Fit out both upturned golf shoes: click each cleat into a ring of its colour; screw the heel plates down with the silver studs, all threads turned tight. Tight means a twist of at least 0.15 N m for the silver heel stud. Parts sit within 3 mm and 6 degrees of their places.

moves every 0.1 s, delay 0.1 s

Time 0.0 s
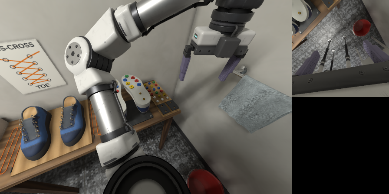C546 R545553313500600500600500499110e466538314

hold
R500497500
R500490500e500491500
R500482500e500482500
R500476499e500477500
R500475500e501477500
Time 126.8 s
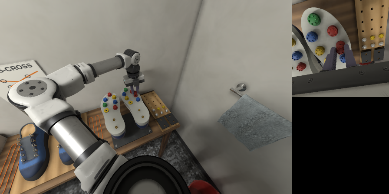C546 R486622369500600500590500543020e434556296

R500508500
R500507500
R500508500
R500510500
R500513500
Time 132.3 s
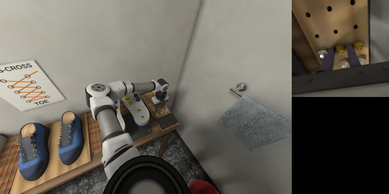C546 R528665370500600499590500543031e456580322

hold
hold
hold
R500490500
R500478500
R500465500
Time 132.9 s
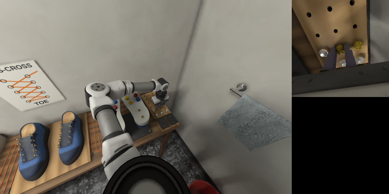C546 R528662370500600499590500543020e456580322

R500457500
R500451500
R499448500
R496447499
R491449496
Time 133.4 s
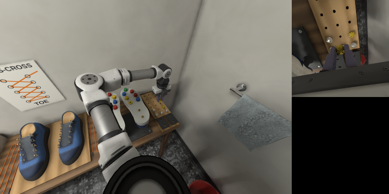C546 R527641370500600500590500543020e454568319

R482454492
R472460489
R462471485
R455482483
R451492481
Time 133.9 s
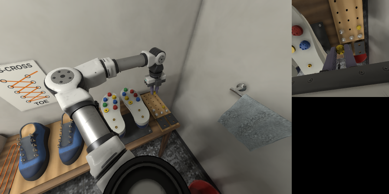C546 R513617364500600500590500543020e445556309

R451497480
R451500480
R450500481
R450501481
R450501480
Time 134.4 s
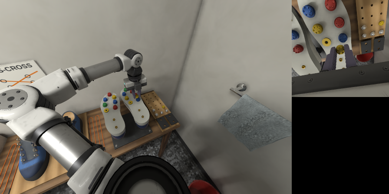C546 R487616354501600500590499543020e429557288

R451500480
R451500480
R451501480
R451503480
R456505483
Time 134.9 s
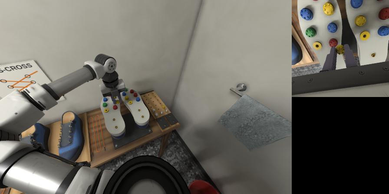C546 R461616343501600500590499543020e419560266

R463507486
R476510491
R488511495
R496507498
hold
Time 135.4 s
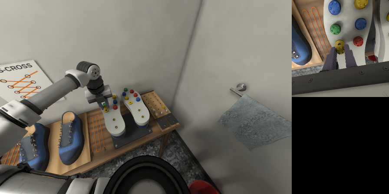C546 R447620338501600500590499543020e416564254

hold
R500505501
R499510501
R499511501
R500508500
R500507500
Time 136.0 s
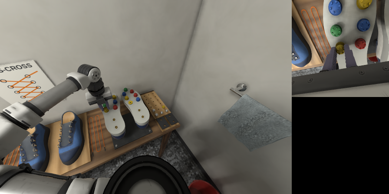C546 R447624338501600500590500543020e415566253

R500508500
R500510500
R500513500
R500513500
R500513500499500500500
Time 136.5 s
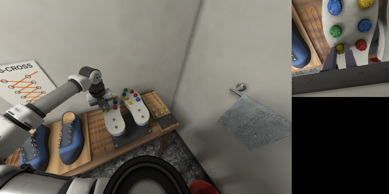C546 R447626338500600500590500543020e415567254

hold
hold
R500506500
R500500500
R500498500
hold
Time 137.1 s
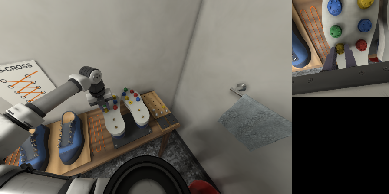C546 R447625338500600500590500543020e415566254

hold
R500498500500500500513
hold
hold
hold
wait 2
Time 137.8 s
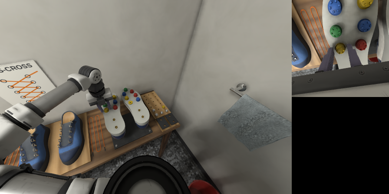C546 R447625338500600500590500543033e415566254

R502496501
R505486502
R515481506
R530481512
R543486517e510485534
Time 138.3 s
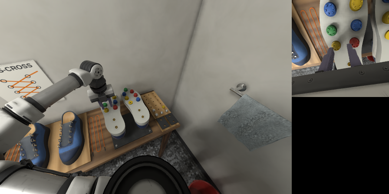C546 R451619340500600500590500543033e416564256

R549492520e512487539
R552496521e514491543
R553499522e517493545
R553500522
R553500521
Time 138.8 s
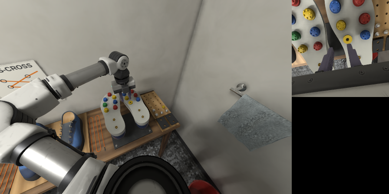C546 R478616350500600499590501543033e423557277

R553500521
R552500521
R552500522
R552500522
R553502521
